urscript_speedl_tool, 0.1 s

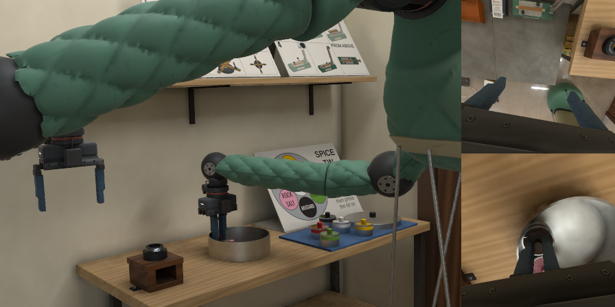R -50 420 1566, 0 100 0, 78 0 63, 15. L -341 212 1113, 0 100 0, 86 0 52, 110. Base. Camera 1295, 0 11 99, 100 4 0

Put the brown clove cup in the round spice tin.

speedl(in_tool([0.000, 0.000, 0.000, 0.00, 0.00, 0.00]), a=5) # right
rq_move(197) # right
speedl(in_tool([0.000, 0.000, 0.000, 0.00, 0.00, 0.00]), a=5) # left
rq_move(0) # left
set_base([0.000, 0.000, 0.00])
